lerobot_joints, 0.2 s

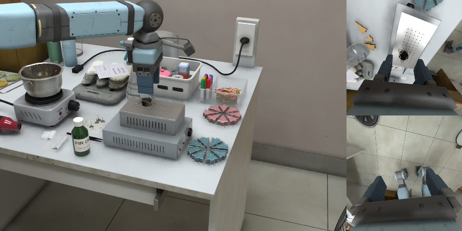R joints 88 10 -86 85 -92 94 -105, 589 40 231, 0 0 -100, 0 -100 0, 94. L joints 119 92 -126 62 92 -84 -47, 386 925 162, 0 0 -100, -27 -96 0, 52. Torso joints 225. Camera 373 -44 628, 7 86 -50, 100 -7 0
{"right_j1.pos": 88.2, "right_j2.pos": 10.3, "right_j3.pos": -85.7, "right_j4.pos": 85.5, "right_j5.pos": -92.1, "right_j6.pos": 93.8, "right_j7.pos": -104.9, "right_grip.pos": 100, "left_j1.pos": 119.1, "left_j2.pos": 92.5, "left_j3.pos": -125.7, "left_j4.pos": 61.6, "left_j5.pos": 92.2, "left_j6.pos": -83.7, "left_j7.pos": -46.5, "left_grip.pos": 55, "t1.pos": 224.5}

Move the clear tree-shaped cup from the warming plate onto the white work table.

{"right_j1.pos": 88.2, "right_j2.pos": 10.2, "right_j3.pos": -85.7, "right_j4.pos": 85.5, "right_j5.pos": -92.1, "right_j6.pos": 93.8, "right_j7.pos": -104.9, "right_grip.pos": 100, "left_j1.pos": 118.2, "left_j2.pos": 92.4, "left_j3.pos": -126.3, "left_j4.pos": 61.5, "left_j5.pos": 93.0, "left_j6.pos": -82.5, "left_j7.pos": -46.6, "left_grip.pos": 55, "t1.pos": 224.5}
